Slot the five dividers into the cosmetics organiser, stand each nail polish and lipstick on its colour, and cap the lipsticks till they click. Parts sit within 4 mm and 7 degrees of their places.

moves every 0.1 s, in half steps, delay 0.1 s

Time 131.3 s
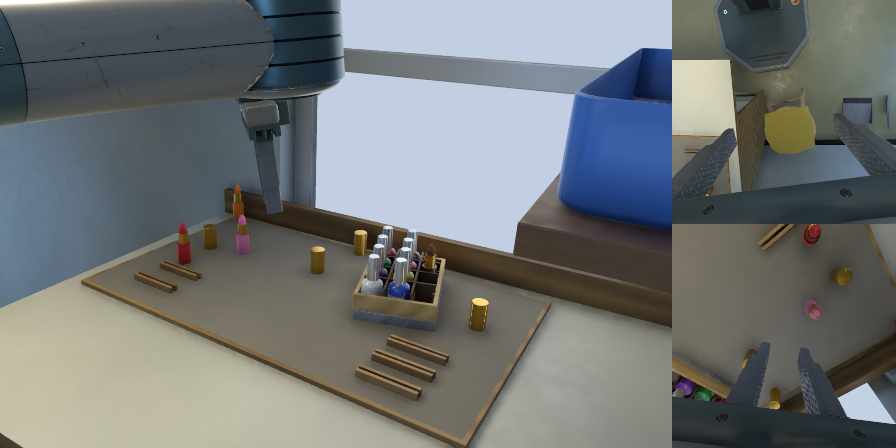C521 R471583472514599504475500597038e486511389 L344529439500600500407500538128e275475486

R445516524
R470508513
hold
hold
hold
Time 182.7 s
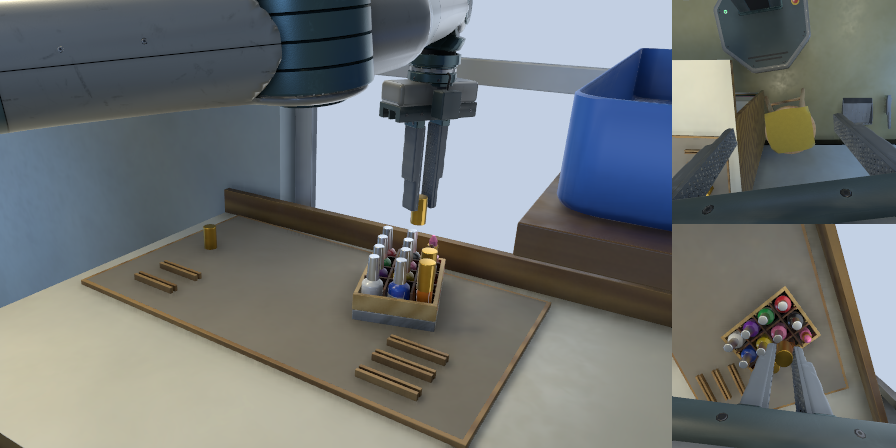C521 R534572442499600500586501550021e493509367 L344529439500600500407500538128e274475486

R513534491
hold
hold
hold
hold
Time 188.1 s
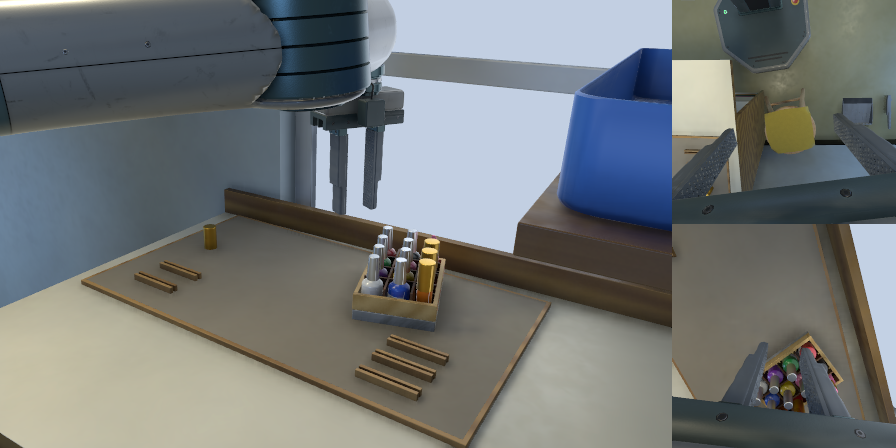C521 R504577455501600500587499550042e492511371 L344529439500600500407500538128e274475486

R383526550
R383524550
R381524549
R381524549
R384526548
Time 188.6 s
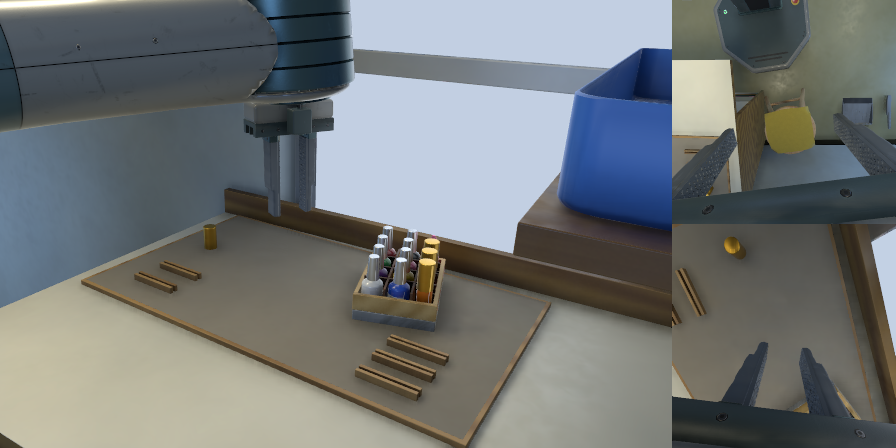C521 R478583467501600500587499550042e488511383 L344529439500600500407500538128e275475486

R386528549e468504571
R386530549e463508578
R389532546e461512577
R407532537e465514563
R430528528e471514550
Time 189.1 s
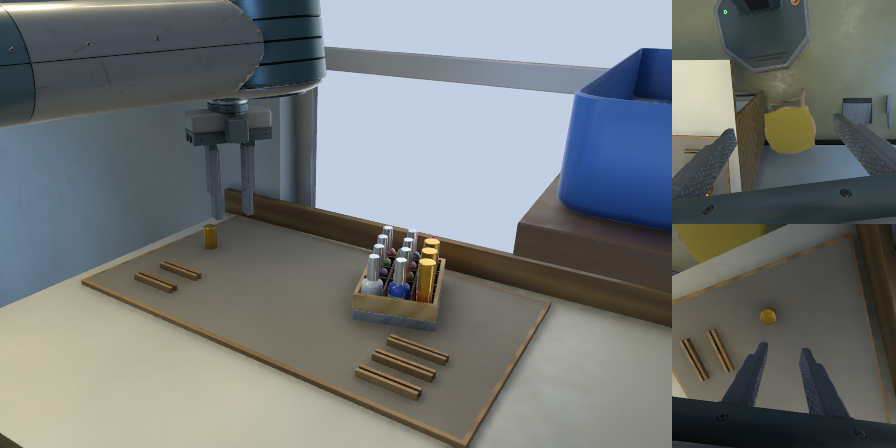C521 R454590477501600500586500550042e481513399 L343529439500600500407500538128e275475486

R460518515
hold
hold
hold
hold
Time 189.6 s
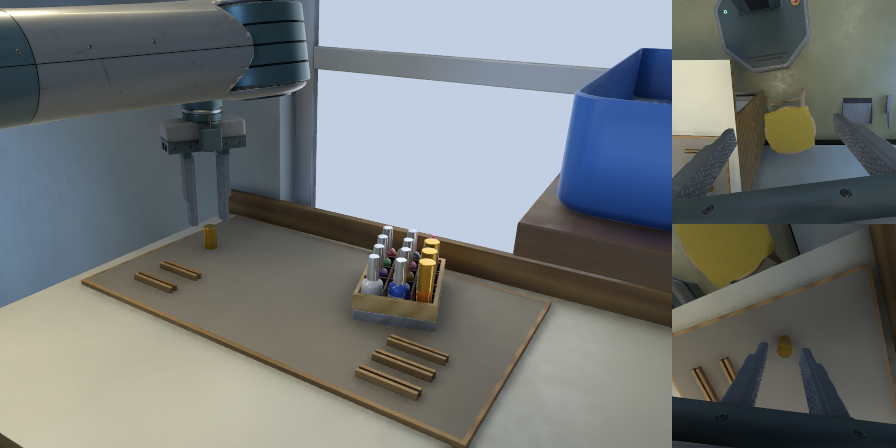C521 R447594480500600500586500550042e479514402 L343529439500600500407500538128e275475486

hold
R498498499
R498500499
R500500500
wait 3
R498514499
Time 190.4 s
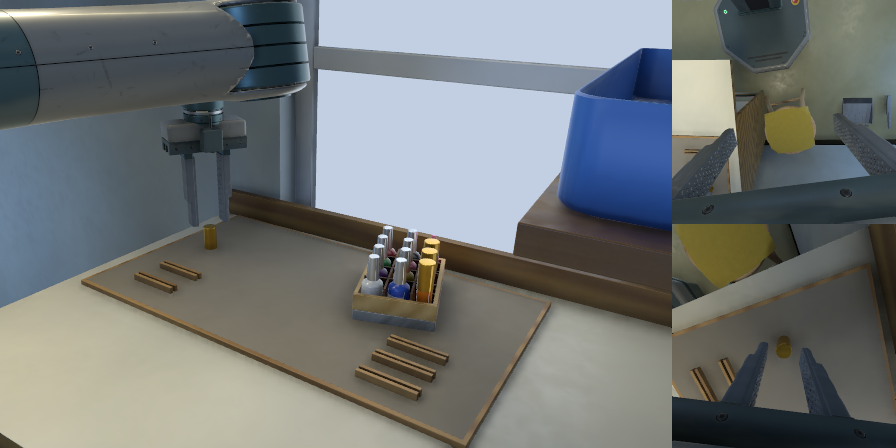C521 R447594480500600500586500550042e479514402 L343529439500600500407500538128e275475486

R498528499
R498534499
R498528499
hold
R499506497
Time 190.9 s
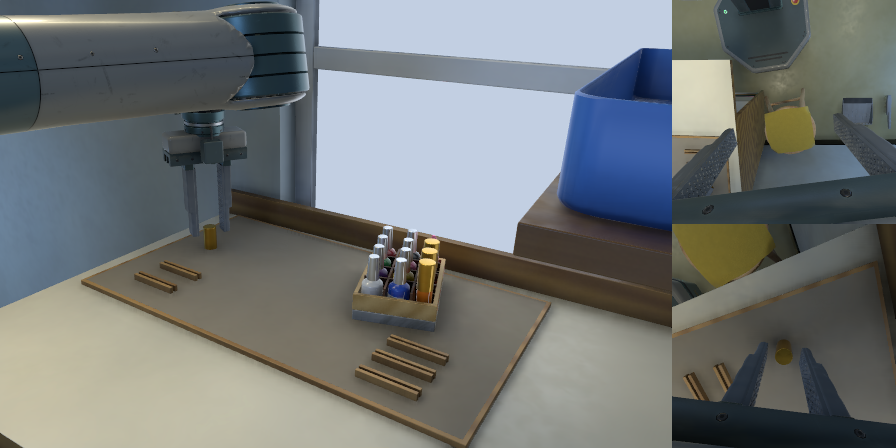C521 R447600481500600500586500550042e479517403 L344530439500600500407500538128e275475486

hold
R499498497500500500460
R498498499500500500460
R498498499500500500475
hold
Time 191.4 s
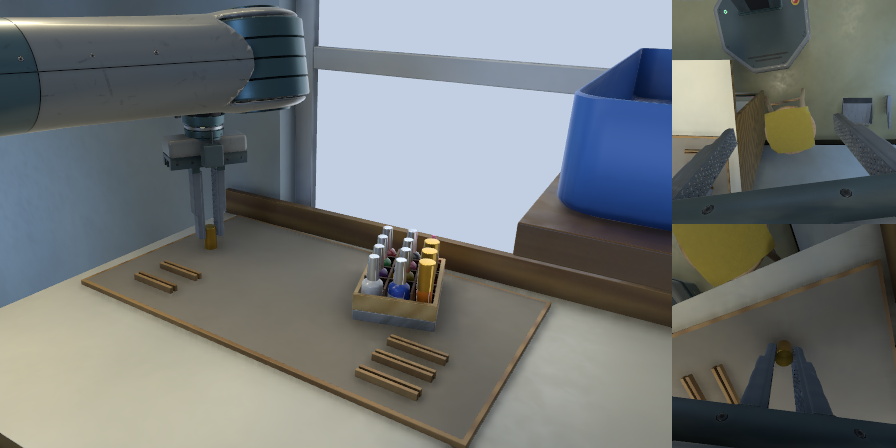C521 R447600480500600500586500550021e479518403 L343529439500600500407500538128e275475486

R501494498
R511482494
R527466488
R558454478
R587450467
R608452461
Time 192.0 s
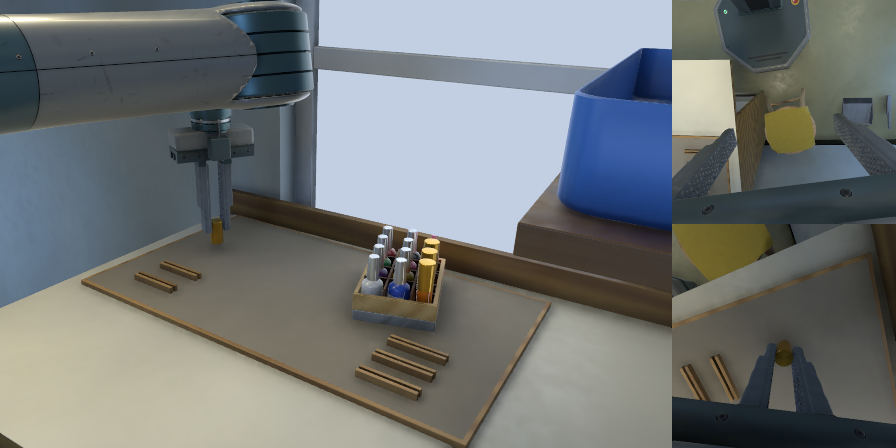C521 R456594478500600500586500550021e482515397 L343529439500600500407500538128e275475486

R616456458
R618458457
R618460457e522482446
R618462457e518484455
R617462459
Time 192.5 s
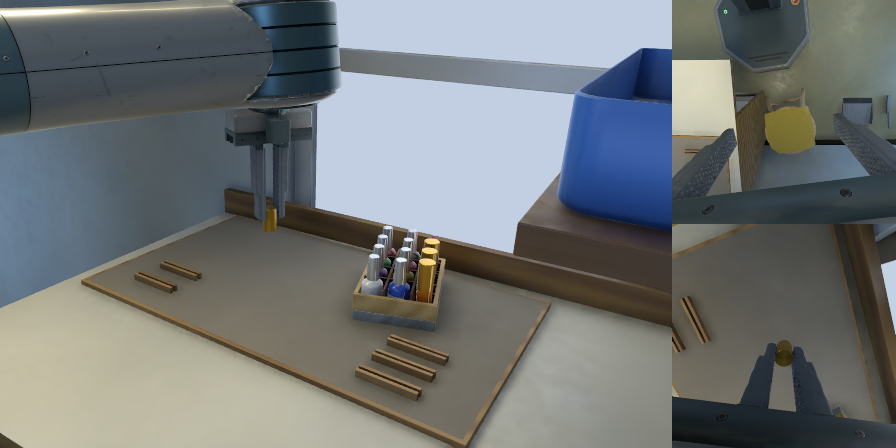C521 R482585469499600500586500550021e488512383 L344529439500600500407500538128e275475486

R618462457
R618462457
R618464457
R618464457
R618466457
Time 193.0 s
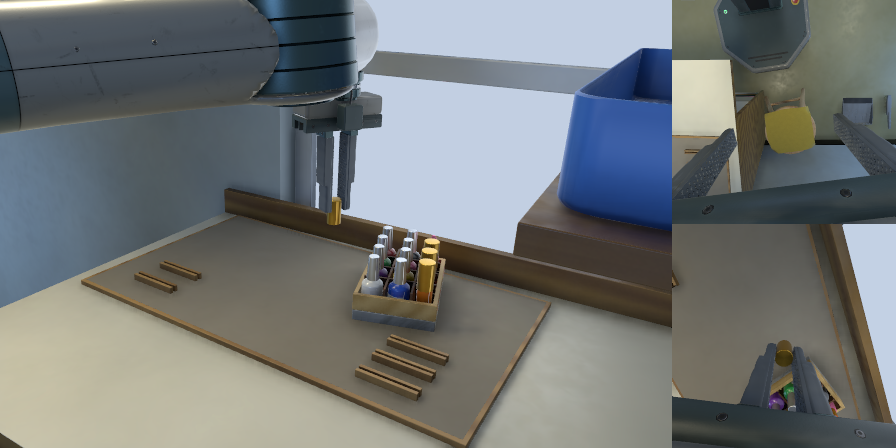C521 R509577459499600500586501550021e491511376 L344529439500600500407500538128e274475486

R620468458
R620476458
R616486458
R592506467
R561522477
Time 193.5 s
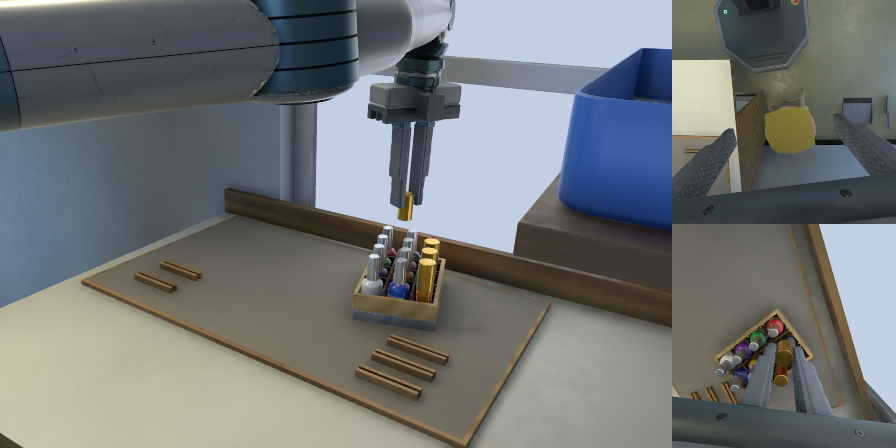C521 R533573451499600500586501550021e490511378 L344529439500600500407500538128e274475486

R532522488
hold
hold
hold
hold
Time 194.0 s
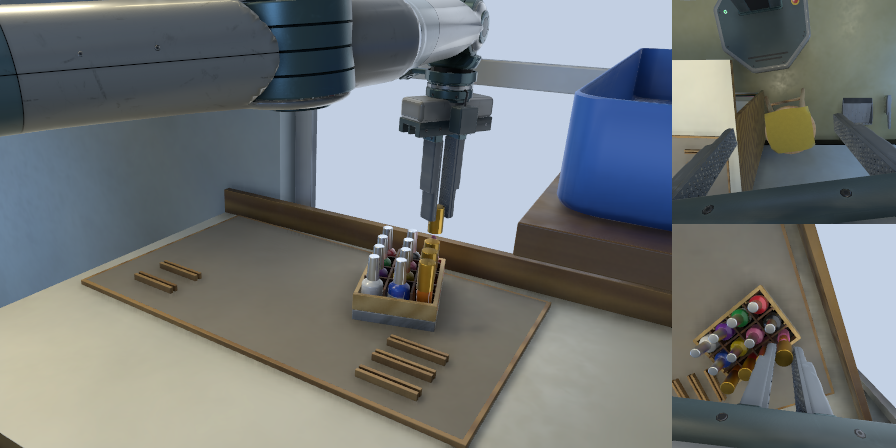C521 R539577449500600500586500550021e490512379 L344529439500600500407500538128e274475486

hold
R496496498
R494496499
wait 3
R496508498
R497520497
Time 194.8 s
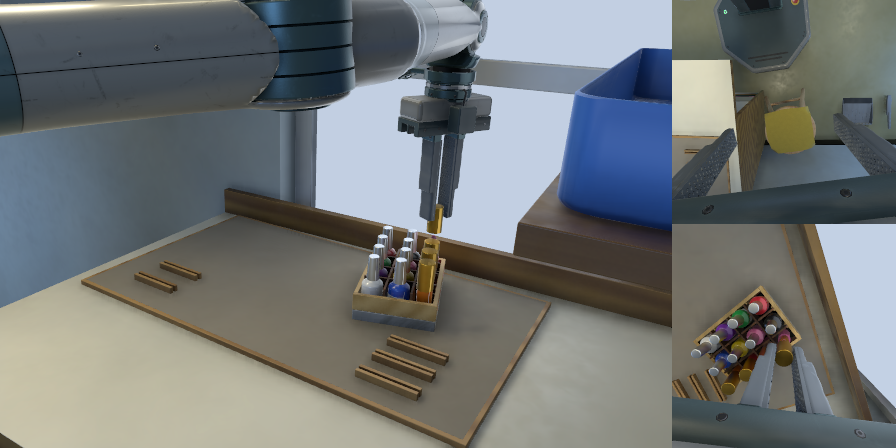C521 R539578449500600500586500550021e490512379 L344529439500600500407500538128e274475486

R497532497
R496534498
R496534498
R496530498500500500500
R496524498
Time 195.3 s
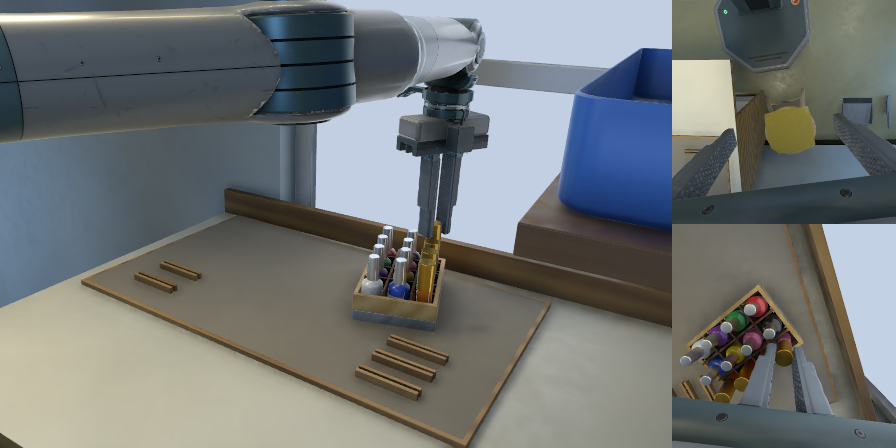C521 R539585449500600500586500550021e490516378 L344529439500600500407500538128e274475486

R498520499
R497516501
R496516498
hold
R499514497
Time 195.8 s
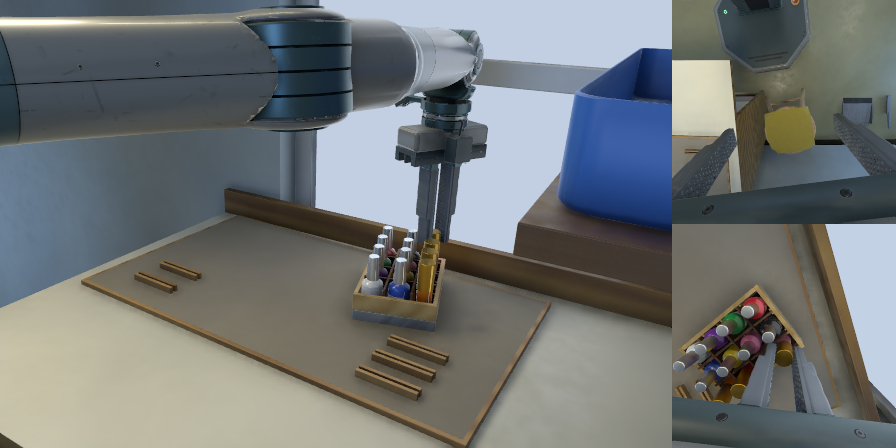C521 R538587450500600500587500550022e490517379 L343529439500600500407500538128e274475486

R499504497
R497492497
R497482497
R497474497e497486507
Re496486509
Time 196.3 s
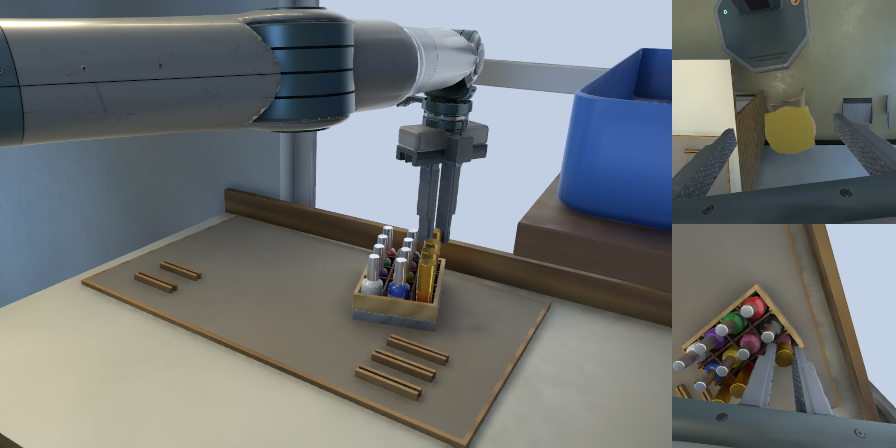C521 R539586449500600500586500550021e490516379 L344530439500600500407500538128e275475486

R496484498
hold
hold
hold
hold
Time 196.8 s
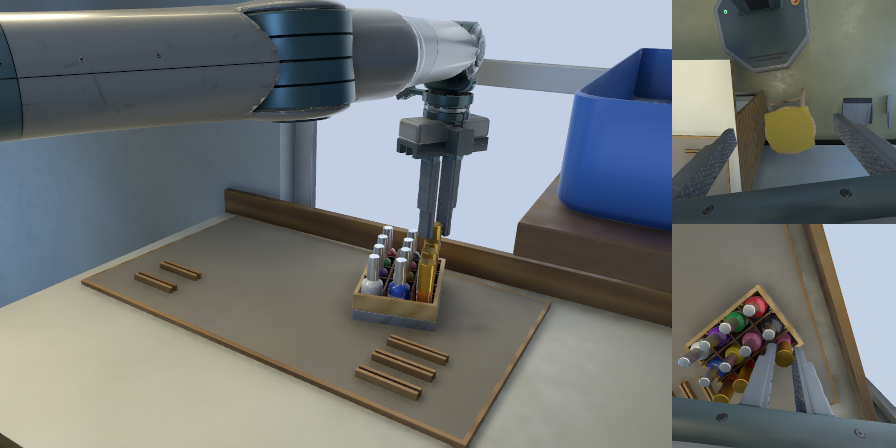C521 R539584449500600500586500550021e490515379 L344529439500600500407500538128e274475486

R496482498
R496468498
R496460498
R497462497498500499500
R497474497
R496488498
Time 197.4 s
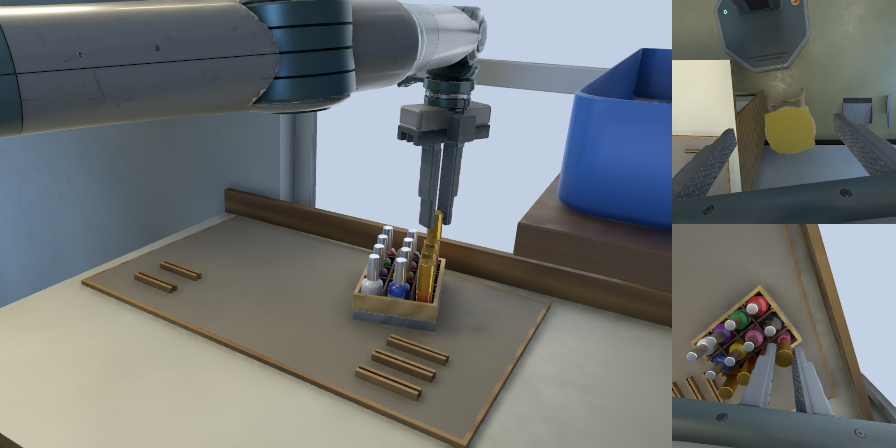C521 R539578449500600499586500550021e490512379 L344529439500600500407500538128e274475486

R496510498
R496526498
R496534498
R498532499
R496530498
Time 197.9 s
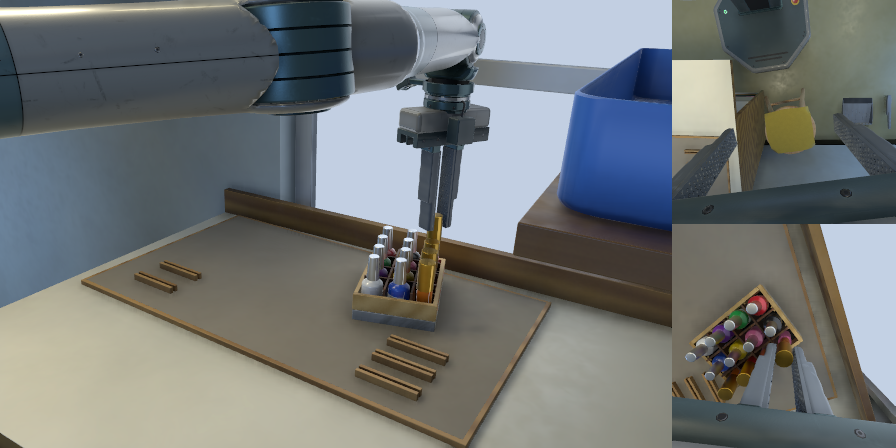C521 R539582449500600499586500550021e490514379 L344529439500600500407500538128e274475486

R496526498
R496522498
R498518499
R496516498
R497518497
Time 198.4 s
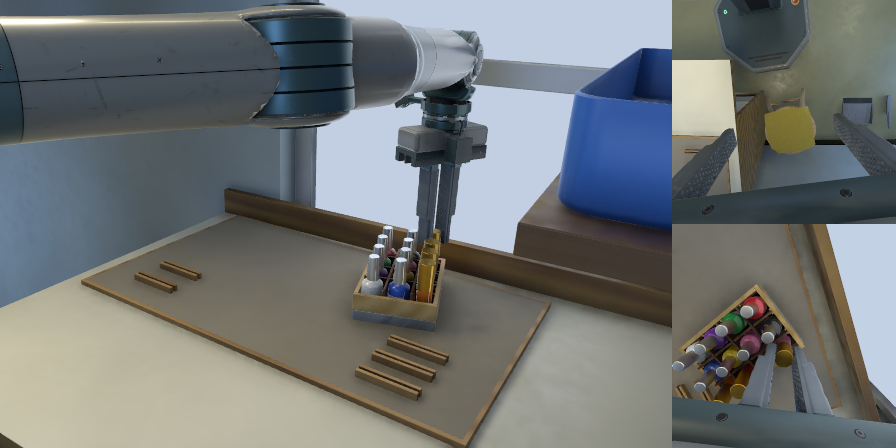C521 R539587450500600499586500550021e490517379 L343529439500600500407500538128e274475486

hold
R499516497499500502500
R499502497
R497490497
R497480497
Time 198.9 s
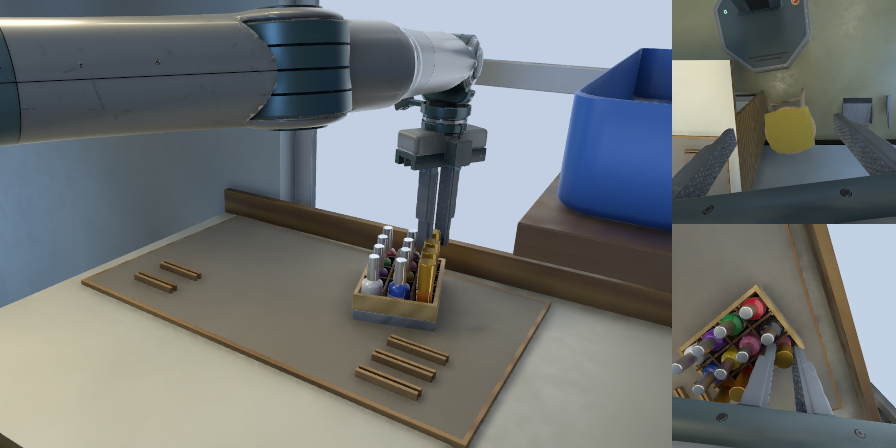C521 R539588450500600500586500550021e490517380 L343530439500600500407500538128e275476486

R497472497
R497474497
hold
R496494498
hold
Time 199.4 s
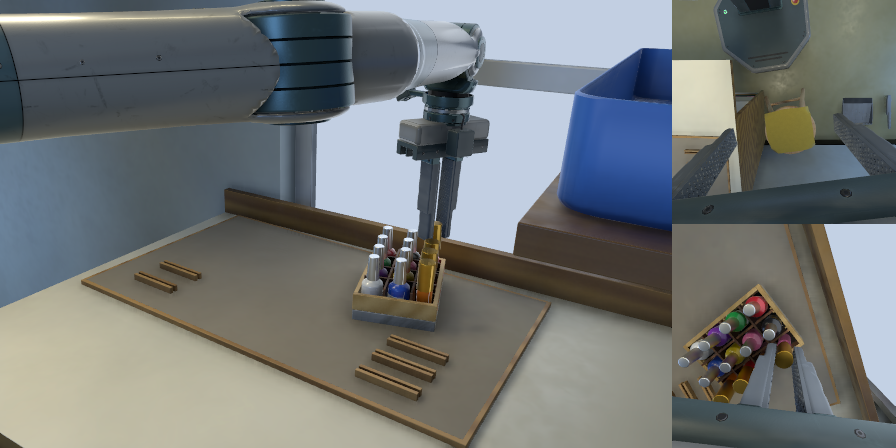C521 R539585449500600499586501550021e490515379 L343529439500600500407500538128e274475486

hold
hold
R496482498
R496470498
R496462498
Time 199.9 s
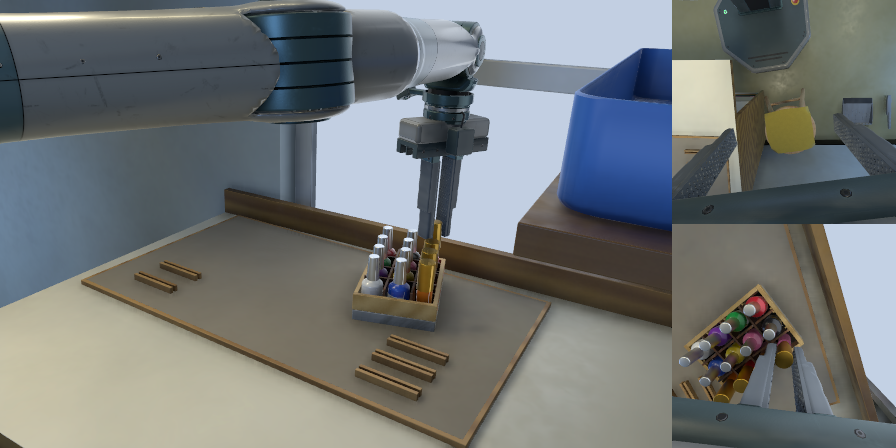C521 R539583449500600499586501550021e490514379 L344529439500600500407500538128e274475486

R496464498
R496474498
R498488499
R498510499
R496526498
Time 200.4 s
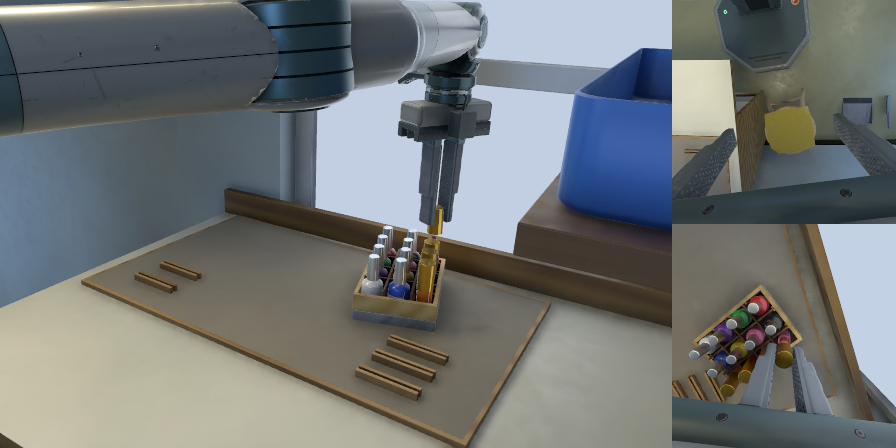C521 R539580449500600499586501550021e490513380 L344529439500600500407500538128e274475486

R496536498
R496536498
R496532498
R496526498
R498524499
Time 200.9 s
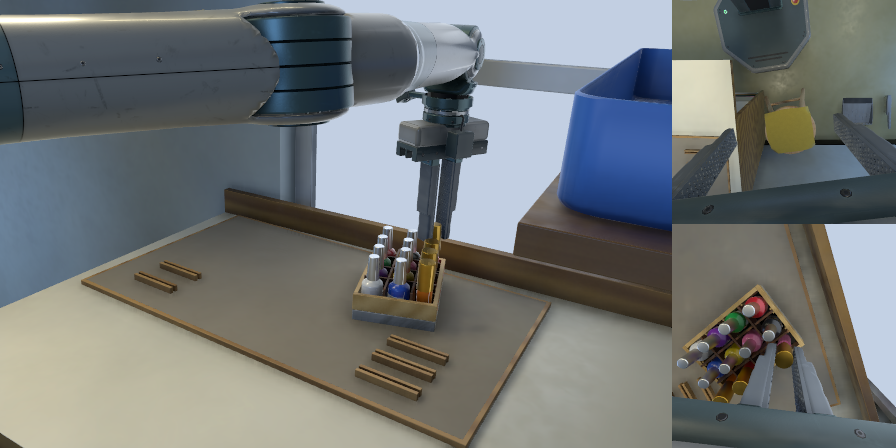C521 R539587449500600499586501550021e490517380 L344529439500600500407500538128e274475486

R498518499
R497516497
R497520497
R499520497500500500500
R500518496
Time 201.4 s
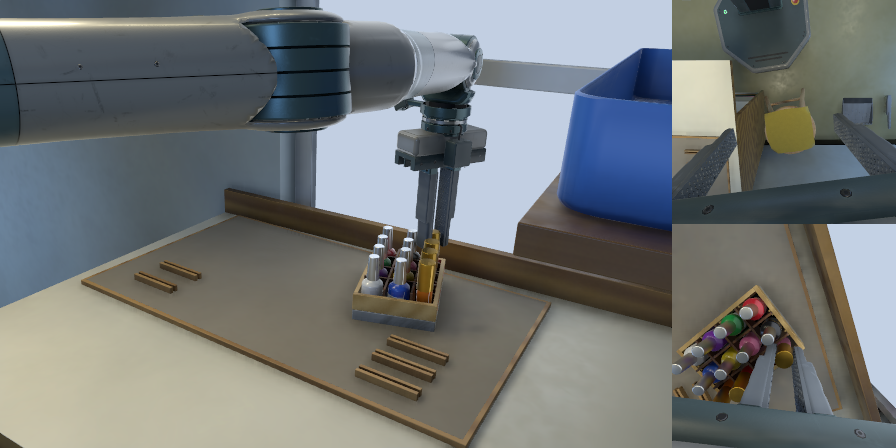C521 R538589450500600500586500550021e490518380 L343529439500600500407500538128e275475486

R500508496
R500496496
R498484495
R498476495
R495474496
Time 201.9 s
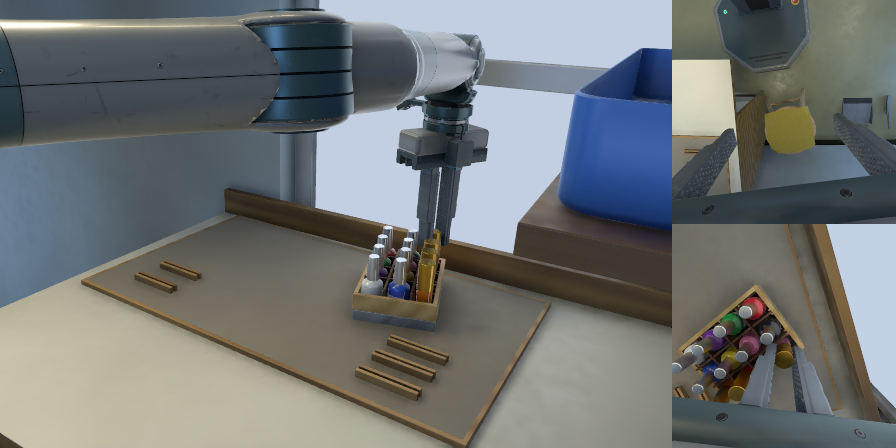C521 R539587449500600499587501550021e490517379 L344530439500600500407500538128e275476486

hold
hold
hold
hold
R498482499
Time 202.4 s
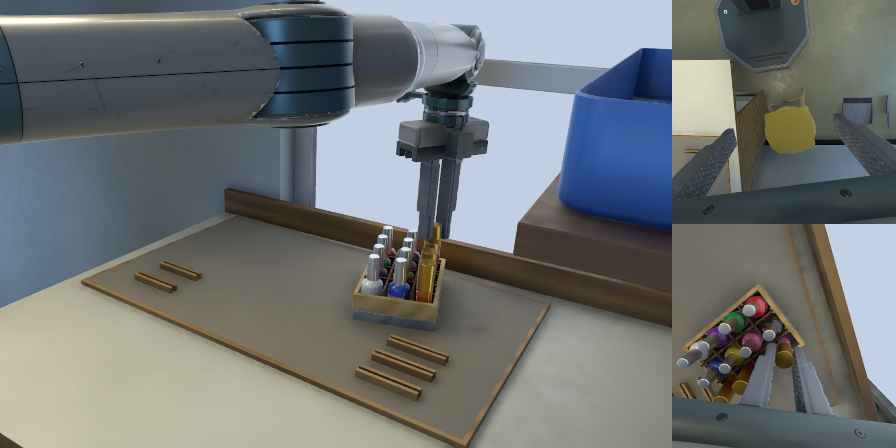C521 R539586449500600500586501550021e490516379 L344529439500600500407500538128e274475486

R498468499
R496458498
R496460498
R496472498
hold
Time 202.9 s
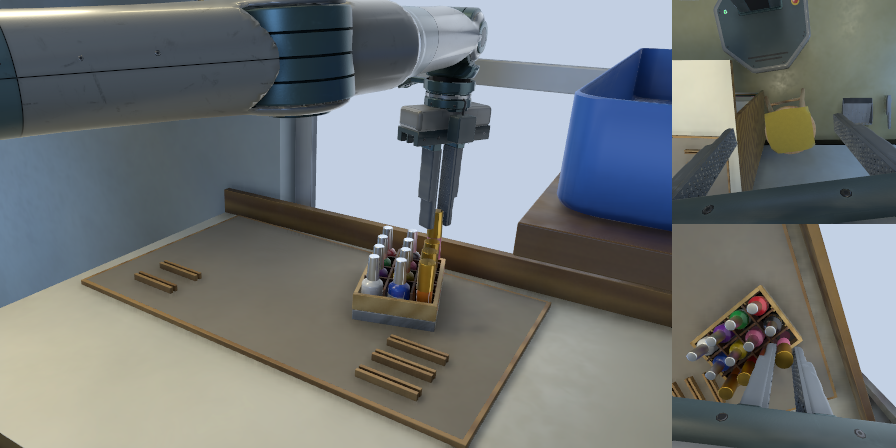C521 R539579449500600500586500550021e490513379 L344529439500600500407500538128e274475486

R496510498
R496528498
R496538498
R498536499
R498530499
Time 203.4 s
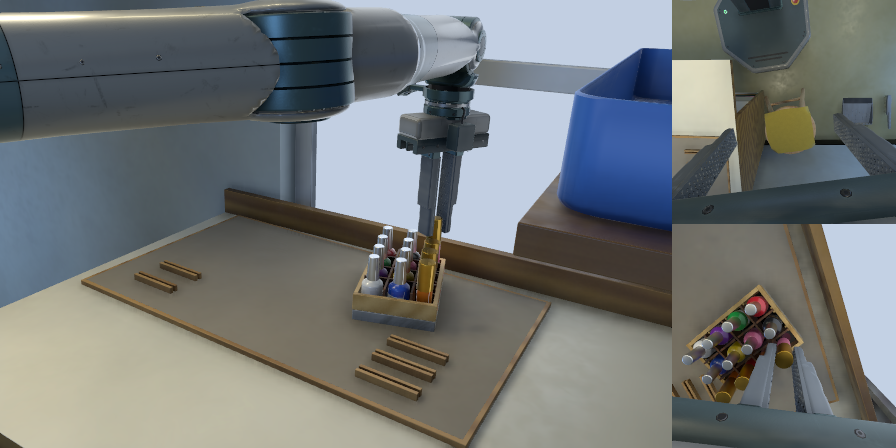C521 R539584449500600499586501550021e490516379 L344529439500600500407500538128e274475486

R496526498
R496522498
R496518498
R496518498
R496522498
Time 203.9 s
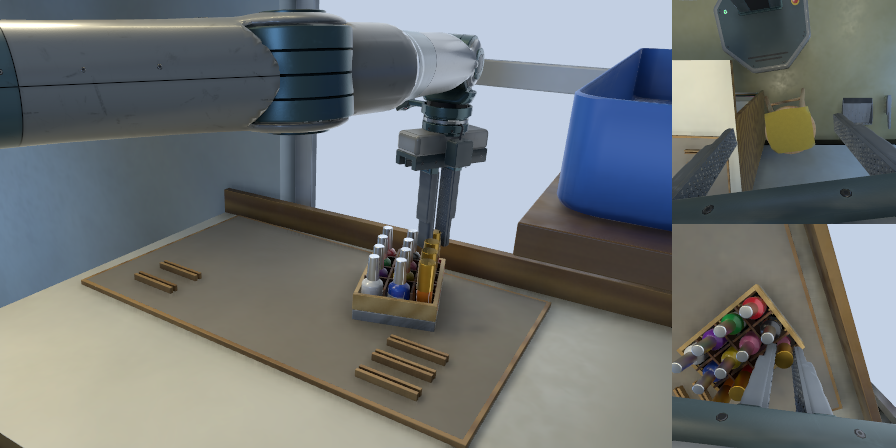C521 R539588449500600500587500550021e490518379 L343529439500600500407500538128e274475486

hold
R499520497
R499510497e496496509
R499496497e496492505
R497484497
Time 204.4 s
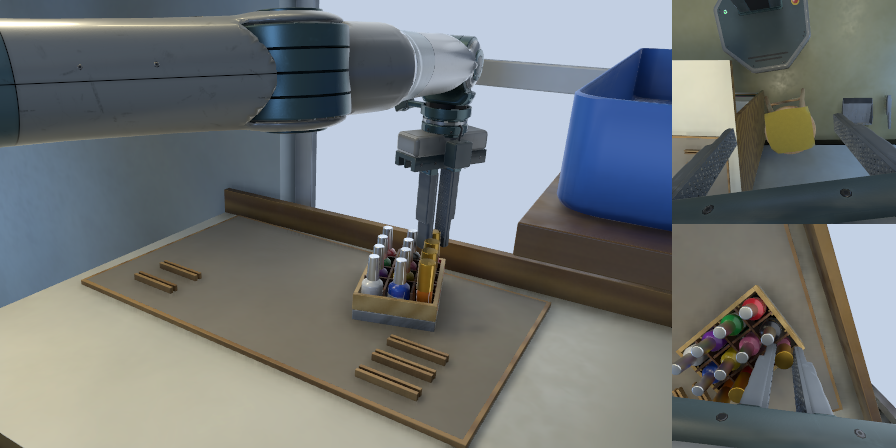C521 R539589450500600500587500550021e490517380 L343530439500600500407500538128e275476486

R497474497
R497472497
hold
hold
hold
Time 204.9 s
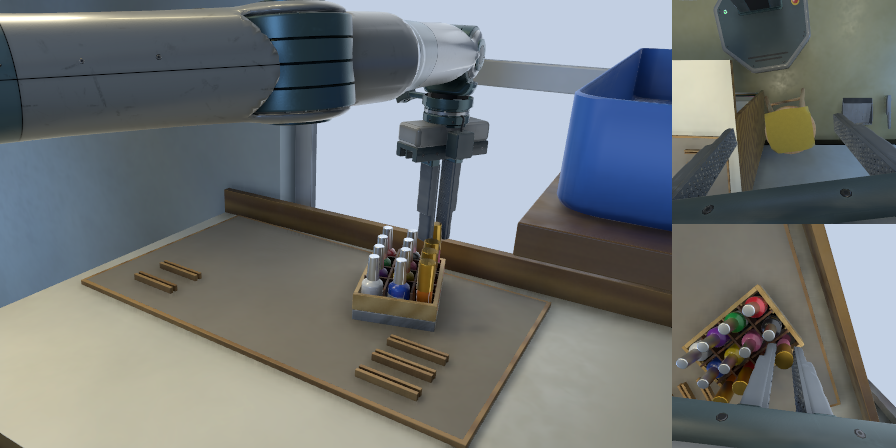C521 R539585449500600500586500550021e490515379 L343529439500600500407500538128e274475486

hold
R496500498505500502500
R496502500511500505500
R497506501513500506500
R497510501513500506500
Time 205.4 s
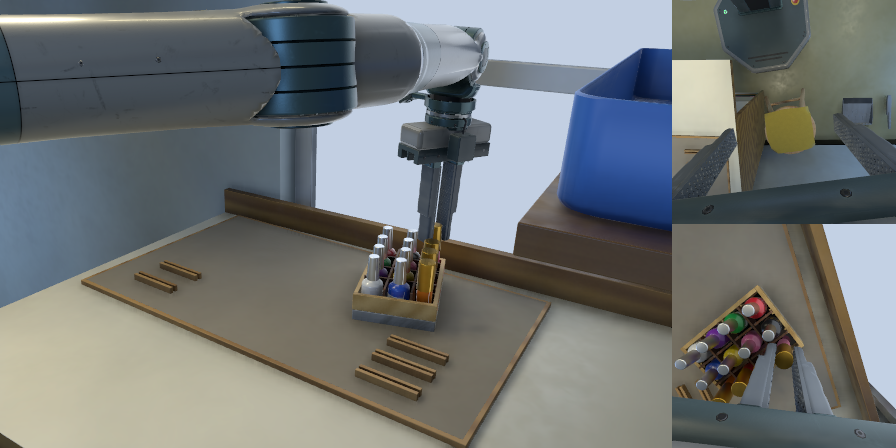C521 R539587450497600505586500550021e491516377 L344529439500600500407500538128e274475486

R497512501
R496510498
R496506498
hold
hold
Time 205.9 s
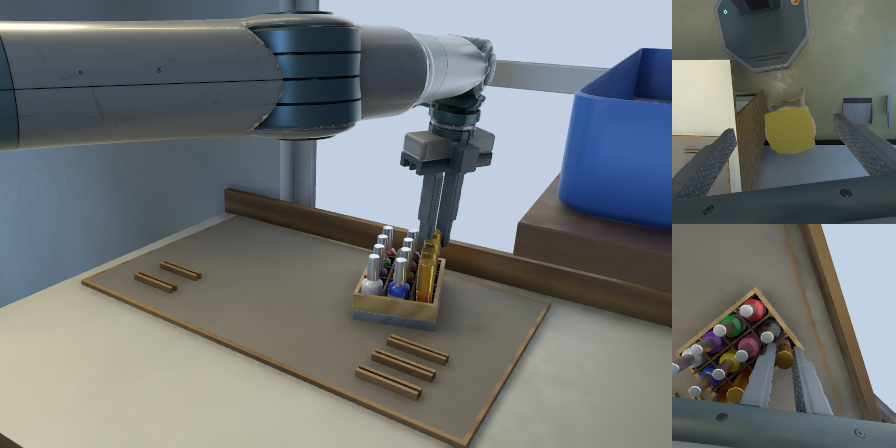C521 R539589450496600508586500550021e492518375 L344529439500600500407500538128e274475486

hold
R496498498500500500510
R496498498500500500505
hold
hold
R498482499
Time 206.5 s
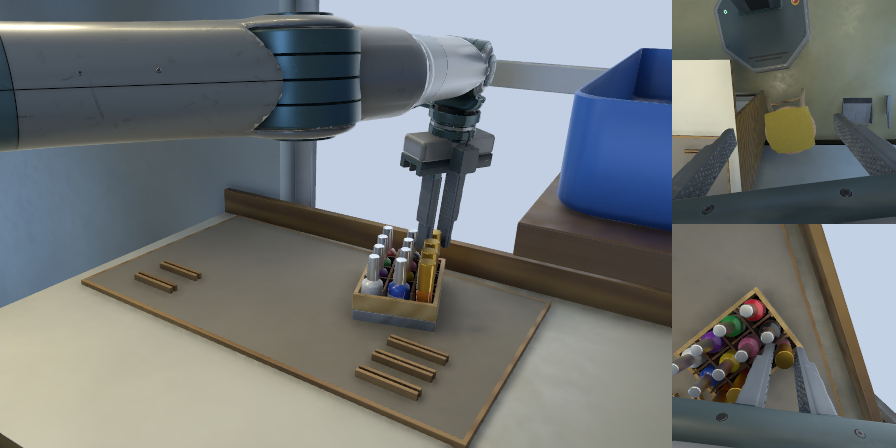C521 R539589450496600508586500550026e492518375 L344529439500600500407500538128e274475486

R498458499
R496428498
R491404496
R480388491
R464380484
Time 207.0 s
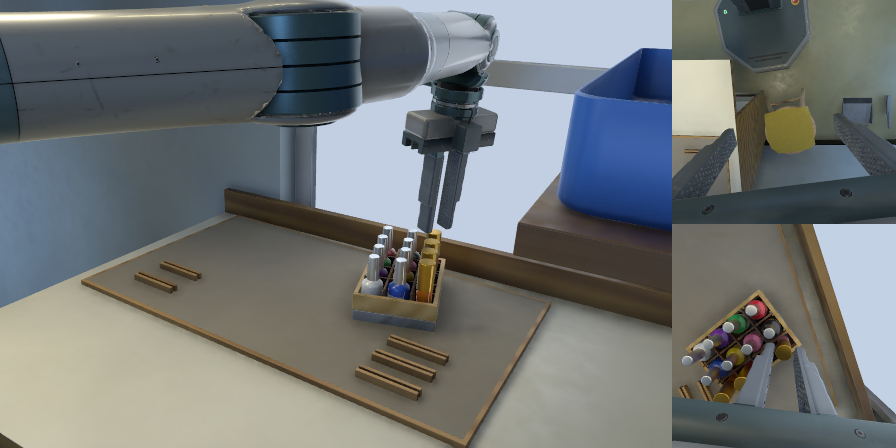C521 R538577450496600508586500550026e492511374 L344529439500600500407500538128e274475486

R453390479
R452408476
R463438481
R476466489
hold
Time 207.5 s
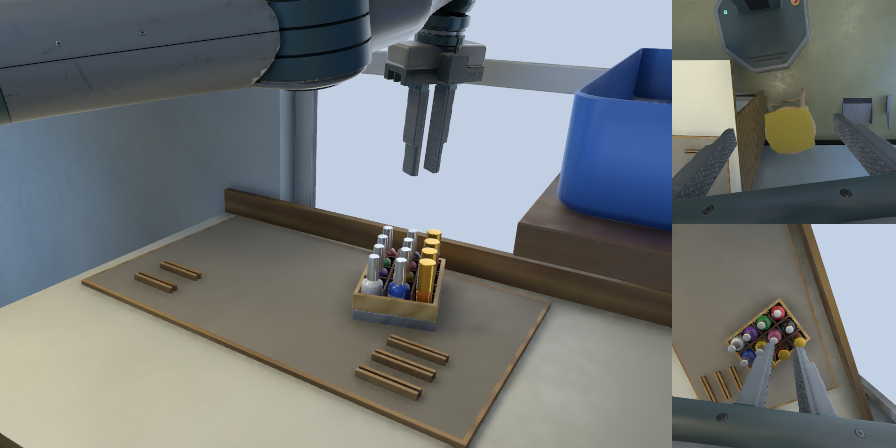C521 R530557446496600508587499550026e493505366 L343529439500600500407500538128e274475486

hold
hold
hold
hold
hold
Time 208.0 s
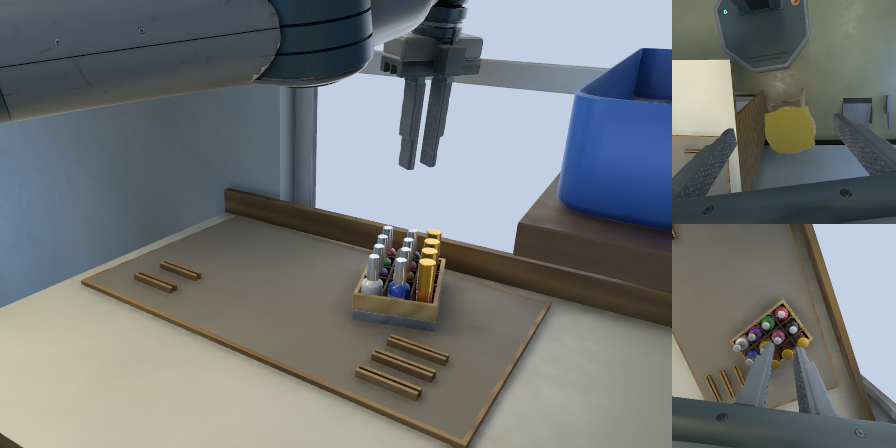C521 R529556445496600508587500550026e493505366 L344529439500600500407500538128e274475486

hold
hold
hold
hold
hold
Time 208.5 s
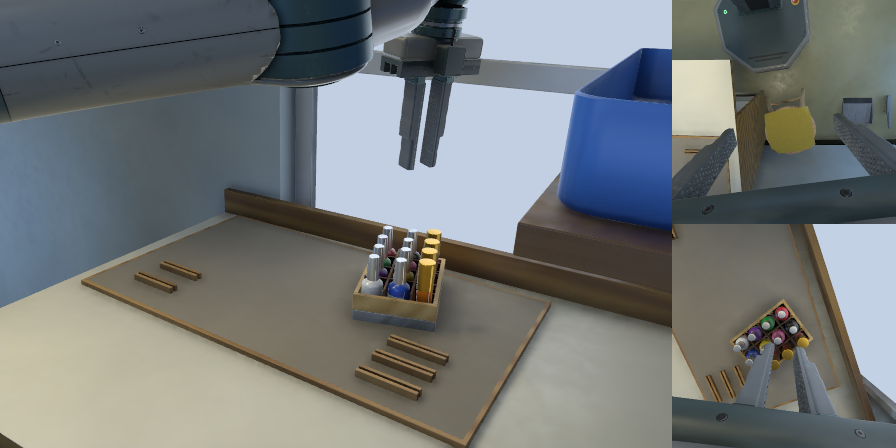C521 R529556446496600508586500550026e493505366 L344529439500600500407500538128e274475486

done
